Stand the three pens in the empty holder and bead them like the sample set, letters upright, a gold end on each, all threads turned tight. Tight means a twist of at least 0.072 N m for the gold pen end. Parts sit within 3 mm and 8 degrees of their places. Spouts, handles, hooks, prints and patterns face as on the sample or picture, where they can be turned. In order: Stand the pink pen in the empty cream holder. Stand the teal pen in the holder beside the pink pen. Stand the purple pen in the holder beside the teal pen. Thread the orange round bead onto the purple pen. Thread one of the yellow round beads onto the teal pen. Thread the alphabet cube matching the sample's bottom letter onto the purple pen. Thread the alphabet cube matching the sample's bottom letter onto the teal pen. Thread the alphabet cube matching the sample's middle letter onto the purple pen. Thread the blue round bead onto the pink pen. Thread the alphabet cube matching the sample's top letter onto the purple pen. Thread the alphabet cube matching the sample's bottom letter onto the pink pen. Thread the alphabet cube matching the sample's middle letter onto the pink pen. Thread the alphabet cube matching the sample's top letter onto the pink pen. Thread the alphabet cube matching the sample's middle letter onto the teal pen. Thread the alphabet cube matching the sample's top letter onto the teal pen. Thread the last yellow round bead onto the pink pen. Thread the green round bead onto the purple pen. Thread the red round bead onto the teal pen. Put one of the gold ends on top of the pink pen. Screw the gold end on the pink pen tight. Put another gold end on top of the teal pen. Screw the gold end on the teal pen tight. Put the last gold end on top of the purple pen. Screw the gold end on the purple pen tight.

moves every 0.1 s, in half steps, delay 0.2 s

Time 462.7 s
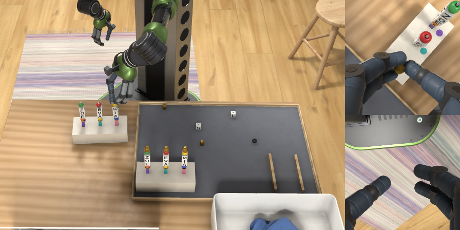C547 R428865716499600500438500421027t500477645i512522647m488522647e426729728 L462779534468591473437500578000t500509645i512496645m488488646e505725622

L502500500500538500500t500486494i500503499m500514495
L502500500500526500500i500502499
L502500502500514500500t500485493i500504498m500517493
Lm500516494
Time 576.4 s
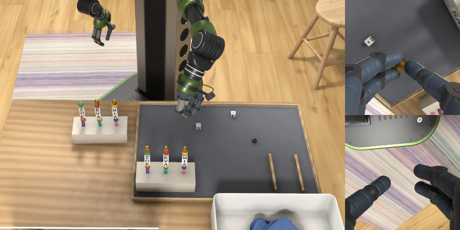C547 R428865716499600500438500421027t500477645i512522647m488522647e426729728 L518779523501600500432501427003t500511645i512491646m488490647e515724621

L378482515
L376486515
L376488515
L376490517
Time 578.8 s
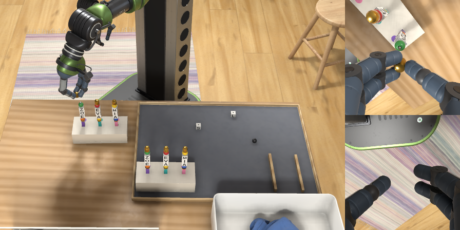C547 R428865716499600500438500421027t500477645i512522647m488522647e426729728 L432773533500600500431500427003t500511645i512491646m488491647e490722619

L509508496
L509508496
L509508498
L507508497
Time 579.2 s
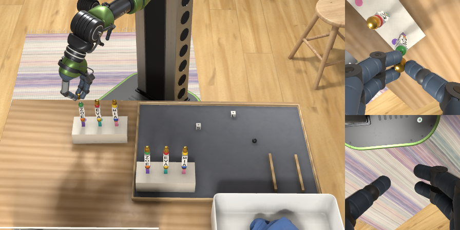C547 R428865716499600500438500421027t500477645i512522647m488522647e426729728 L433774533500600500431500427003t500511645i512491646m488491647e490722619

L504510501
L502512500
L502512502
L502510502
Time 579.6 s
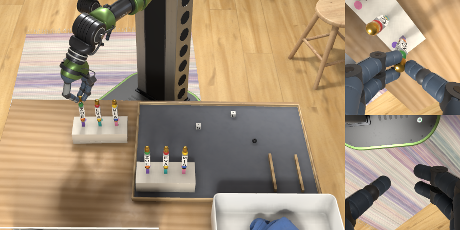C547 R428865716499600500438500421027t500477645i512522647m488522647e426729728 L434776532500600500431500427003t500511645i512491646m488491647e491722619

L502508502
L502508502
L502508502
L500508502
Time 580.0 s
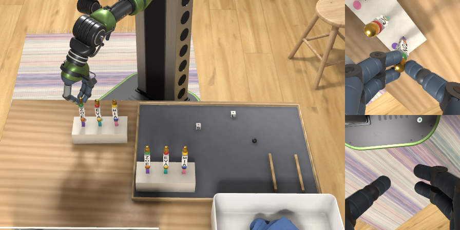C547 R428865716499600500438500421027t500477645i512522647m488522647e426729728 L434777532500600500431500427003t500511645i512491646m488491647e491722619

L500506500
hold
L502502502
hold
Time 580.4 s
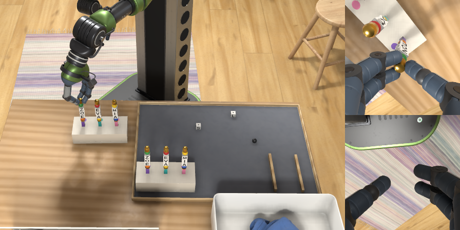C547 R428865716499600500438500421027t500477645i512522647m488522647e426729728 L434778532500600500431500427003t500511645i512491646m488491647e491722619

L502502502
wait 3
L500502500
L498502498
L496502497
L496502497500506500500
L496502499500540500500
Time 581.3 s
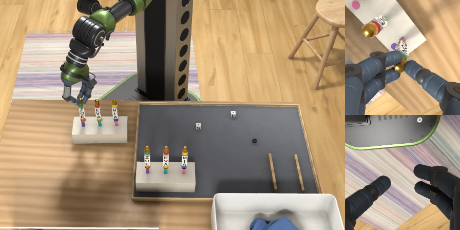C547 R428865716499600500438500421027t500477645i512522647m488522647e426729728 L434778532500600500431500427003t500511645i512491646m488491647e490722619

L500502502500580500500
L499502504500606500500
L499502504502614502500
L499502504502616502500
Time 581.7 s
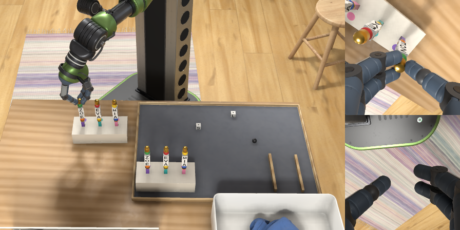C547 R428865716499600500438500421027t500477645i512522647m488522647e426729728 L434778532501600501413501451003t500511645i512491646m488491647e490721616

L500502502502618502500
L500502502500618502500
L502502502500616502500
L501502504502616500500
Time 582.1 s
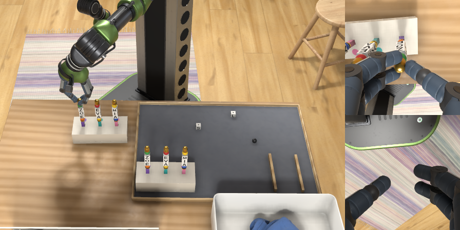C547 R428865716499600500438500421027t500477645i512522647m488522647e426729728 L433778532501600500403501522002t500511645i512491646m488491647e488716607

L503502505502616500500
L503502505502618500500
L503502505502610500500t500494498i500503499m500507498
L501500504502580500500t500498499i500501499m500502499
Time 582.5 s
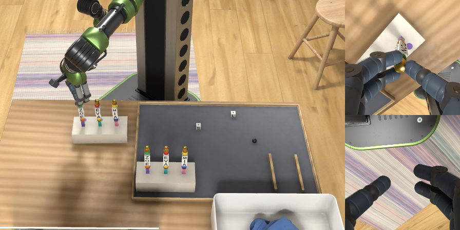C547 R428865716499600500438500421027t500477645i512522647m488522647e426729728 L434778532501600500442501582002t500511645i512491646m488491647e482707595

L501500504502538500500t500501500i500499500m500499500
L500502500500474500500t500502500i500498500m500498500
L500502500498422500500t500503500i500496500m500497500
L500502500498390500500t500503500i500496500m500496500
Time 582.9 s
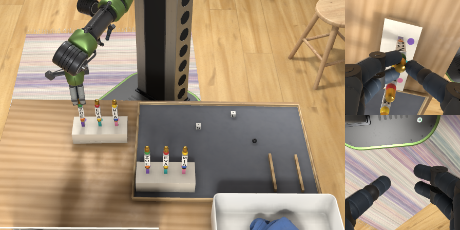C547 R428865716499600500438500421027t500477645i512522647m488522647e426729728 L434778533500600501481499598005t500512645i512490646m488490647e476698588

L498500500500380500500t500503500i500496501
L498500500500378500500m500497500
L498500500500376502500t500501500i500498500
L500500500498376502500
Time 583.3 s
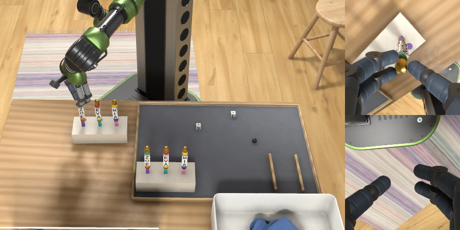C547 R428865716499600500438500421027t500477645i512522647m488522647e426729729 L434778532501600500425501566012t500515645i512487646m488486647e483707596

L500500500498378502500i500499500
L500500500498378500500
L500502500498378500500
L500500498498378500500
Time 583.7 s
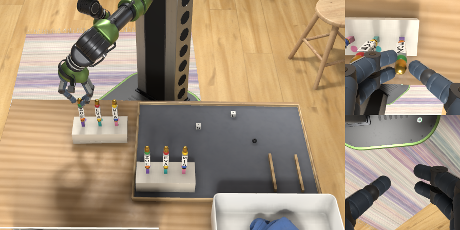C547 R428865716499600500438500421027t500477645i512522647m488522647e426729729 L434778532501600501400501495014t500516645i512485646m488485647e489717608

L500500498498386502500t500496500i500504500m500505500
L500502500498426502500t500495500i500505500m500506500
L500504502498474502500i500505500m500506500
L499504504500536500500t500495500i500505500m500506499
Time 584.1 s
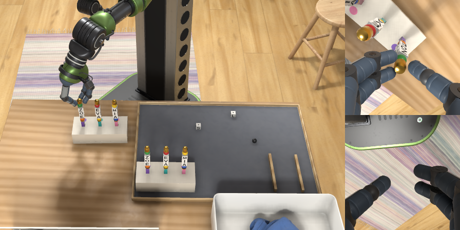C547 R428865716499600500438500421027t500477645i512522647m488522647e426729728 L434778531501600501429501429011t500514645i512486647m488486647e490721617

L499504504500582500500t500501500i500502500m500501499
L499502504502608500500t500497498i500502498m500504498
L499502504502618502500t500493497i500505498m500506498
L500500502502620502500t500490496i500506497m500507498
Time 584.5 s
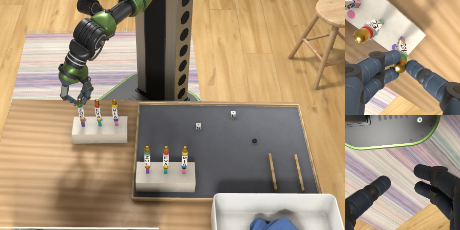C547 R428865716499600500438500421027t500477645i512522647m488522647e426729728 L434778532501600501414501449006t500513646i512489647m488489647e490721617

L500500502500620502500m500506498
L501500504500618502500
L501500504502618502500
L501500504502618500500i500507498
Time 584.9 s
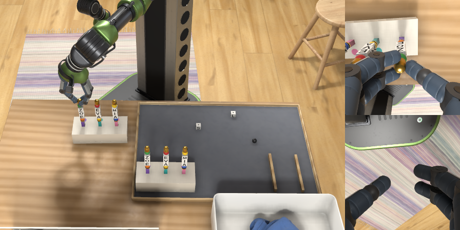C547 R428865716499600500438500421027t500477645i512522647m488522647e426729728 L433779532501600500402501521004t500511645i512490646m488491647e488716607

L501500504502618500500
L503500505502618500500
L503500505502612500500t500494498i500505498m500504498
L501498504502582500500t500498499i500502499m500501499
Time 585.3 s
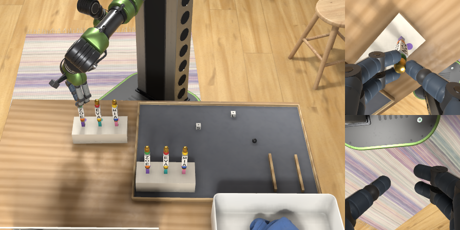C547 R428865716499600500438500421027t500477645i512522647m488522647e426729728 L434779532501600500442501581004t500511645i512490647m488491647e482707595

L501498504502538500500t500501500i500499500m500499500
L500500502500474500500t500502500i500498500m500498500
L500500500498422500500t500503500i500497500m500497500
L500500500498390500500t500503500i500497500m500497500
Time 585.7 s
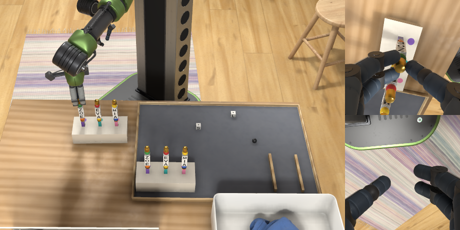C547 R428865716499600500438500421027t500477645i512522647m488522647e426729729 L434778533501600501481499598006t500512645i512489647m488490647e476698588

L498500500500380500500i500497500m500497500
L498500500500378502500m500497500
L498500500500378502500
L500502500498378500500
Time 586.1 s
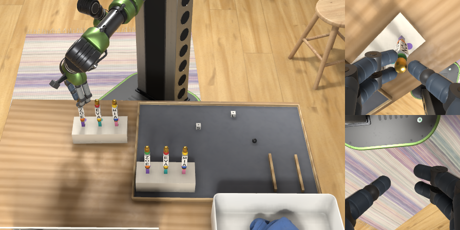C547 R428865716499600500438500421027t500477645i512522647m488522647e426729729 L434778532501600501425501566012t500515645i512485647m488486647e483707596

L500502500498378500500
L500502500498378500500t500501500
L502500500498378502500
L502500498498378502500
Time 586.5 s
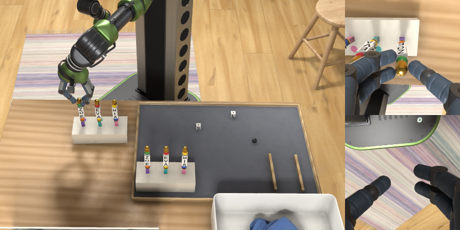C547 R428865716499600500438500421027t500477645i512522647m488522647e426729729 L433778532502600501400502495014t500516645i512485647m488485647e488717608

L500500498498386502500t500496500i500505500m500504500
L498500500498424502500t500495500i500506500m500505500
L498502502498474500500t500495500m500505500
L499504504500536500500t500495500i500506500m500505500
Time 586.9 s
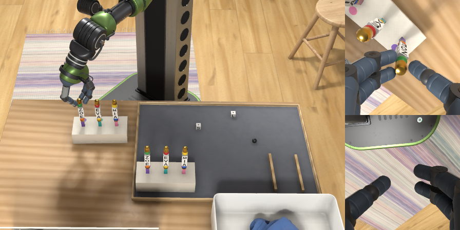C547 R428865716499600500438500421027t500477645i512522647m488522647e426729728 L434778531500600501429501430011t500515645i512486647m488486647e490721617

L501502504500582500500t500501500i500506500m500500499
L501502504502608500500t500499499i500502499m500502499
L499502504502618500500t500495498i500503498m500505498
L498502502502620502500t500491496i500503497m500507498
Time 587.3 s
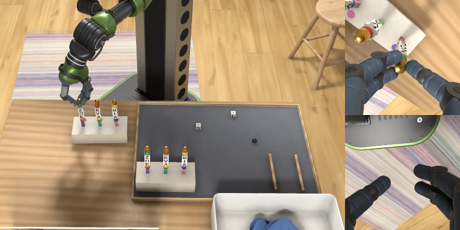C547 R428865716499600500438500421027t500477645i512522647m488522647e426729728 L434778532501600501414501449006t500513646i512492648m488488647e490721617

L499502504500620502500i500504498
L501500504500618502500t500491497i500505498
L501500504502618502500t500492497m500508497
L501500504502618502500
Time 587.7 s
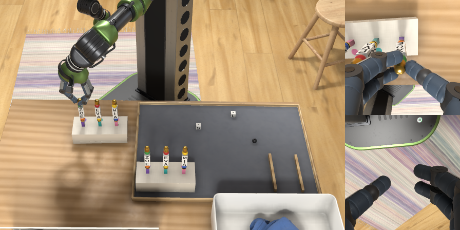C547 R428865716499600500438500421027t500477645i512522647m488522647e426729728 L433779532501600500402501520004t500511645i512492646m488489647e488716607

L501500504502618500500
L503500505502618500500
L504500503502612500500
L503500505502578500500
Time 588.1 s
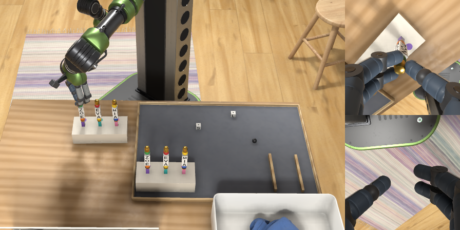C547 R428865716499600500438500421027t500477645i512522647m488522647e426729728 L434779533501600500442501581003t500511645i512492646m488489647e482707596

hold
hold
hold
L500500500500500500500
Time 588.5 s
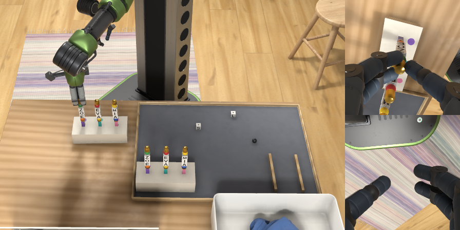C547 R428865716499600500438500421027t500477645i512522647m488522647e426729729 L434779533501600500481500598003t500511645i512492646m488489647e476698588

L500500500
hold
hold
hold
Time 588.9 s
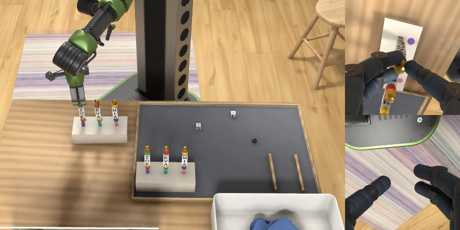C547 R428865716499600500438500421027t500477645i512522647m488522647e426729729 L434779533501600501482500598003t500511645i512492646m488489647e476697588

L502500502500504500500t500496499i500502499m500504499
L502498502500500500500t500501500i500500501m500501500
L500500500500464500500t500502500i500498500m500498500
L498500500498420500500t500503500i500497500m500497500
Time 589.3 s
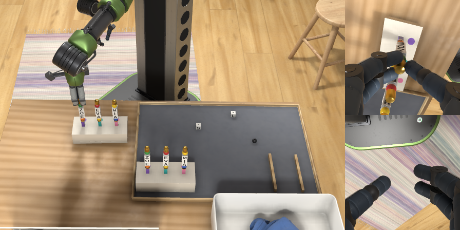C547 R428865716499600500438500421027t500477645i512522647m488522647e426729729 L434778533501600501483500598004t500511645i512492646m488488647e476697588

L498502500498390500500t500503499i500496499m500496499
L498500502498380502500m500497500
L500500502500378502500t500501500i500496500
L500500500500378502500m500499500
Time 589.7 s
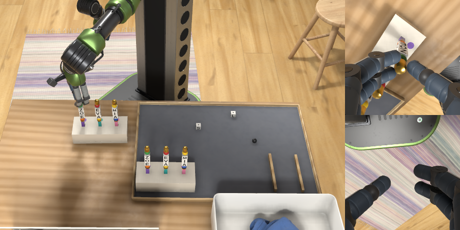C547 R428865716499600500438500421027t500477645i512522647m488522647e426729729 L433778532501600500438501579010t500515645i512489646m488485647e480704593

L500502500500378500500t500501501m500501500
L500502500500378500500i500498500
L500502500498378500500i500499500m500501500
L500500500498378500500
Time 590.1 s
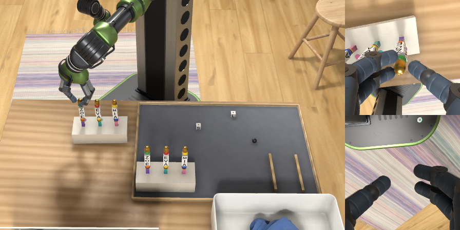C547 R428865716499600500438500421027t500477645i512522647m488522647e426729729 L434778532501600501401501514014t500516645i512486646m488484647e487715605

L500500500498378500500
L500500498498386502500t500496500i500504500m500505500
L500502500496426501500t500495500
L500502500498476502500t500495500i500505500m500506500
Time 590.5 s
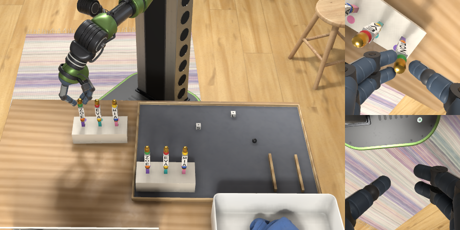C547 R428865716499600500438500421027t500477645i512522647m488522647e426729728 L434778531501600502419502441014t500516646i512485646m488485647e490720615

L499502504500536500500t500495500i500505500m500506500
L501502504500580500500t500498499i500501499m500502499
L499502504500608500500t500495497i500503498m500503498
L499502504502618500500t500492496i500505497m500505497
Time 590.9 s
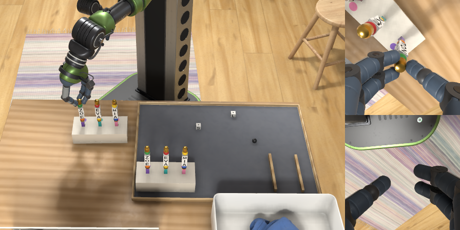C547 R428865716499600500438500421027t500477645i512522647m488522647e426729728 L433778531501600501424501435006t500512646i512489647m488490647e490721618

L499500504502620502500t500491496i500506497m500506497
L499500504502620502500t500492497i500506498
L499500504502618502500t500493497
L501500504502618502500
